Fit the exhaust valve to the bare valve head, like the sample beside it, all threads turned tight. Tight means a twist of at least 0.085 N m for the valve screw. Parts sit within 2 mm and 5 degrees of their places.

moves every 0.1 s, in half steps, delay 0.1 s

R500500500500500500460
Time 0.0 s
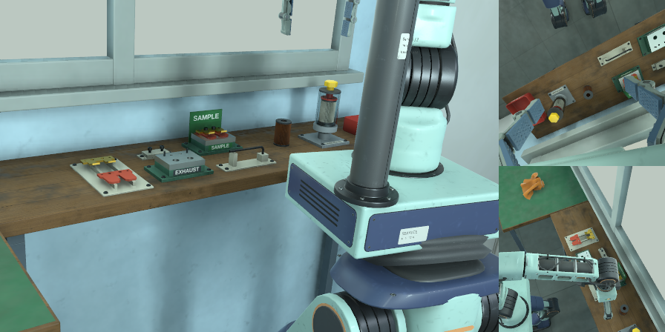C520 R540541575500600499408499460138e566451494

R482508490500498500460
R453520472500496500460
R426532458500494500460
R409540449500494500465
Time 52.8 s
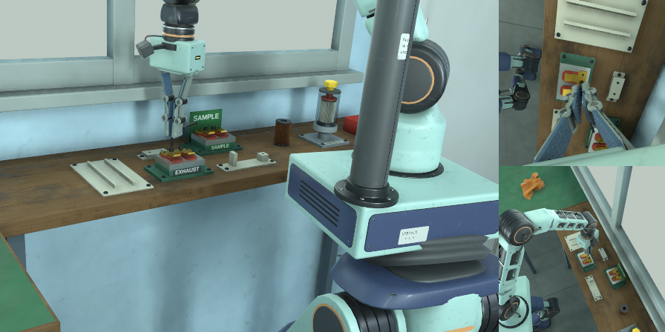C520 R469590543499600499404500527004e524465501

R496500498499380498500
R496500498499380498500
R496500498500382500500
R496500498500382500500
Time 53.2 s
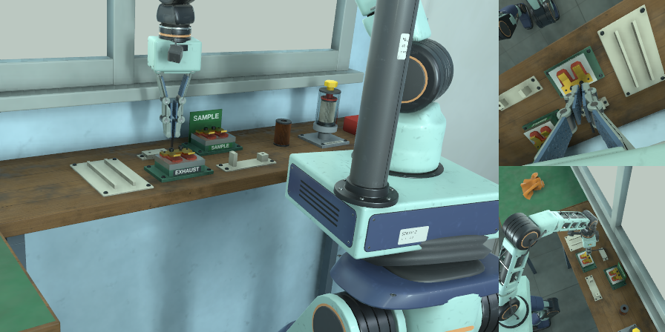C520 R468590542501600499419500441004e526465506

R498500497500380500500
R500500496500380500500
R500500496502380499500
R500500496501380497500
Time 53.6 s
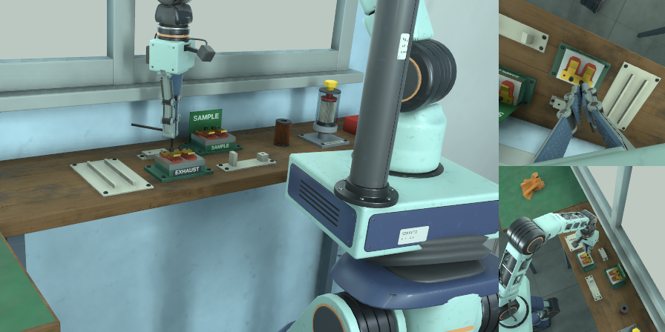C520 R468590541501600500495500400004e529465511

R501502495499382498500
R502502496499384498500
R503500498500382500500
R503500498500380500500
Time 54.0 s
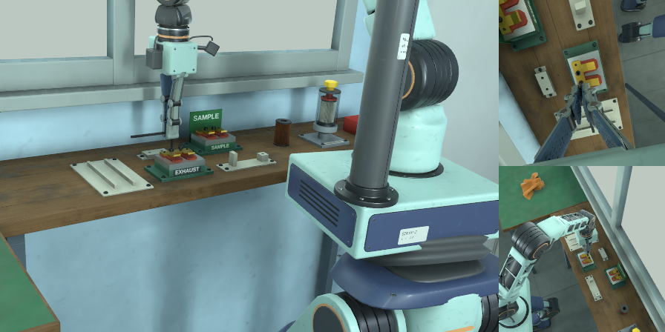C520 R468590540501600501575500433004e533466516

R505500497500380500500
R504500500499382498500
R503500501499380498500
R504500502500382500500e517508525
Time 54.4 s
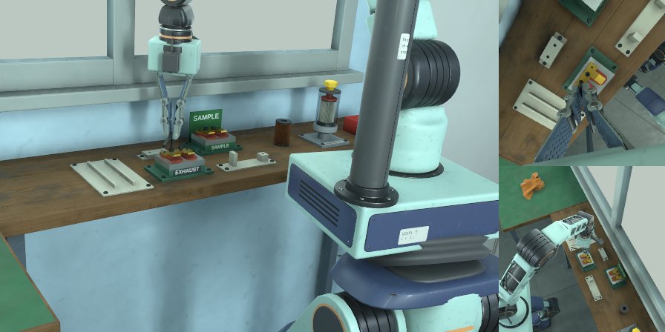C520 R469590540500600501599500517004e538467523

R505500501500382500500
R504500502500388500500
R502502503499430498500
hold
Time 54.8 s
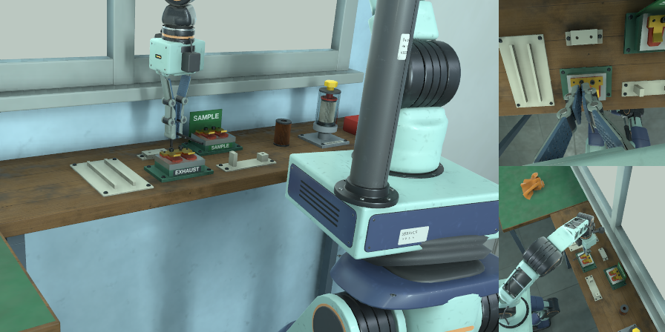C520 R470590540499600500554500584004e541469528

R499500498502496499500
hold
hold
R502502499
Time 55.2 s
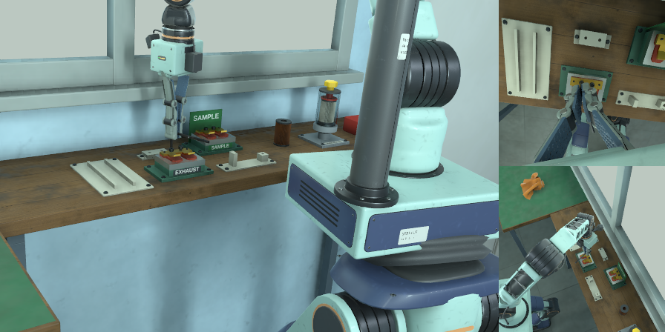C520 R470590540499600501550500587004e541469528

R502504499
R500508500
R500510500500508500500
R499508498498548501500
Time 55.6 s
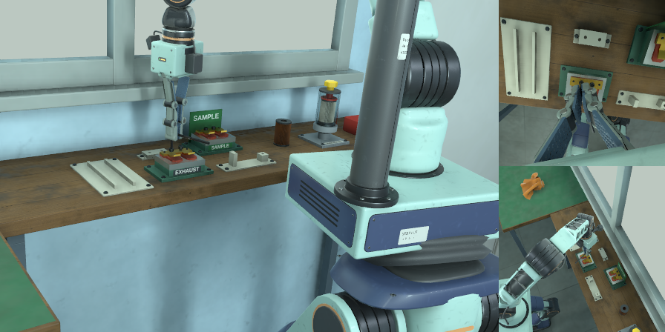C520 R470591540499600501551500586004e540469528

R498502497498592501500
R496502498500612500500
R496502498500614500500
R496502498501616502500
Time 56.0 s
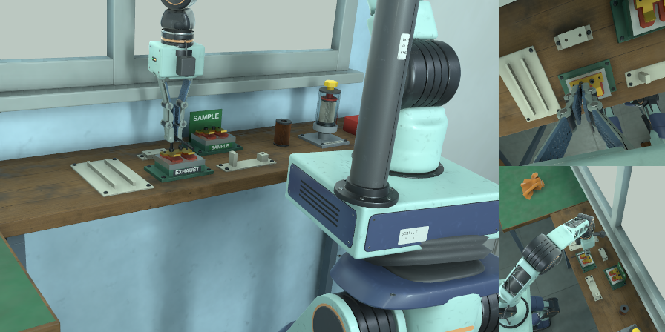C520 R469592540500600501593500536004e536467522

R495502499501616502500
R496502500500616500500
R497502502498616501500
R497502502498614501500
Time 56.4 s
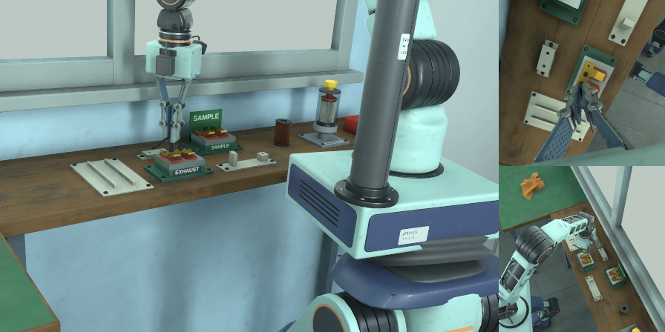C520 R468592540501600501587500451004e532466516

R498502504500614500500
R499502503500616500500
R499502503500616500500
R500502504500614500500
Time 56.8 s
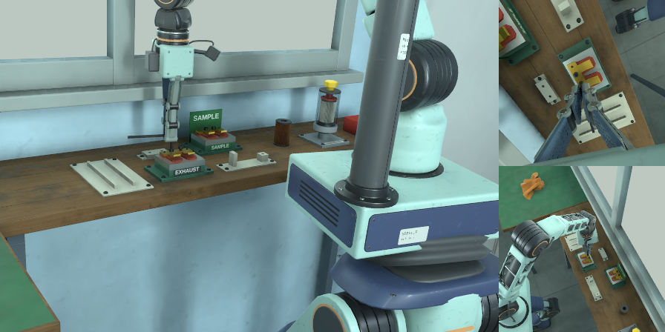C520 R468592541501600500519500402004e528466511

R502502503500614500500
R502502503501614502500
R504502502500616500500
R504502502500616500500
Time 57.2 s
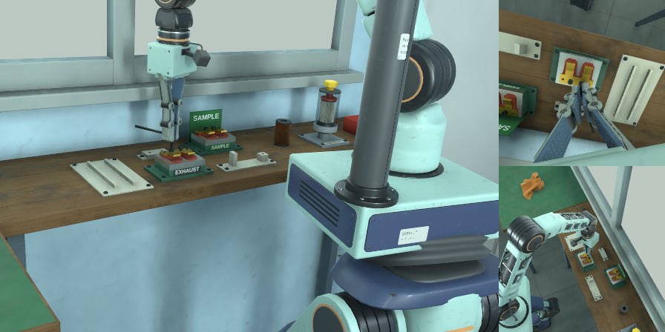C520 R468592542500600499438500422004e525465507

R505502501500614500500
R504502500500614500500e483500471
R504502500500614500500
R505502497500614500500
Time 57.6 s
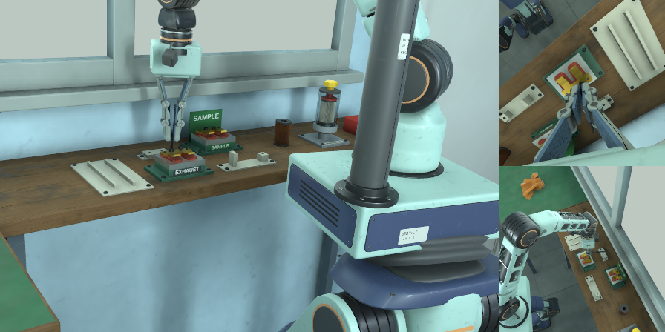C520 R469592543500600499400500497004e522465501

R505502497500614500500
R505502497500616500500
R504502495500616500500
R502502496498614501500
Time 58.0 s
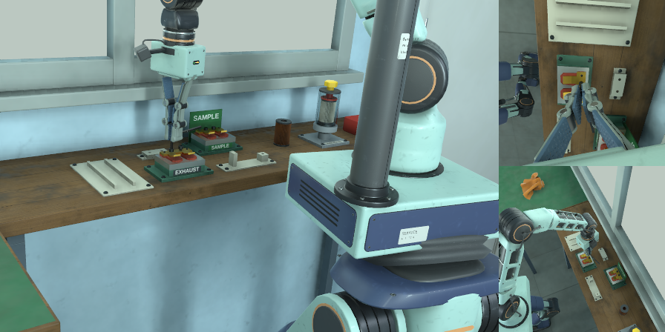C520 R470592542499600500433499574004e520465495

R501502495497616499500
R501502495499616498500
R499502494500614500500
R499502494500614500500
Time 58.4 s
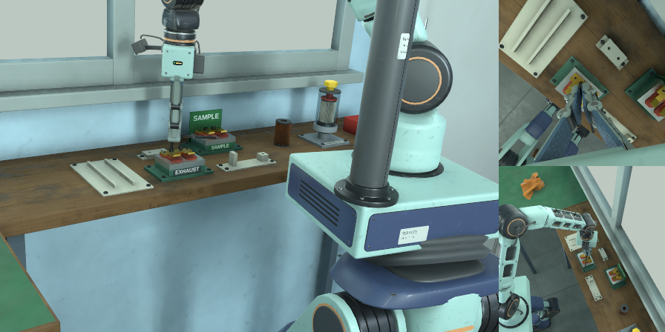C520 R470592542499600500513500599004e516467488

R499502494500608500500e470520457
R498502497499568498500
R499502498500526500500
hold
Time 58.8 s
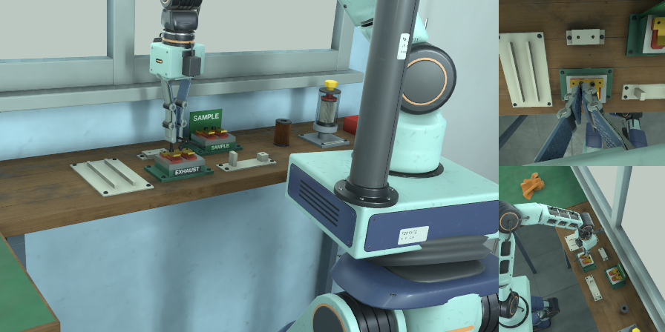C520 R470592541500600501568500573004e512469483

hold
R500494500499494498500
R501486502499480498500
R503486501500450500500
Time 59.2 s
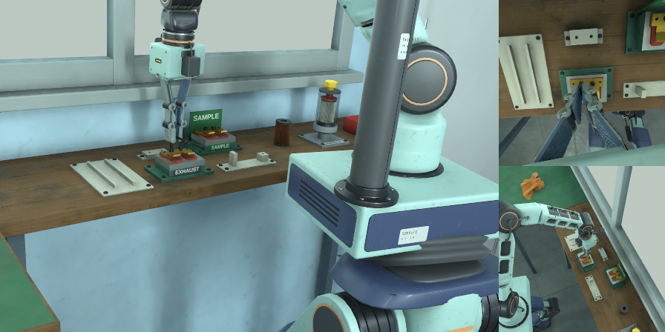C520 R470592541500600501566500575004e513469483

R502494503501422502500
R500502504500410500500
R500502504500408500500
R500500504500410500500
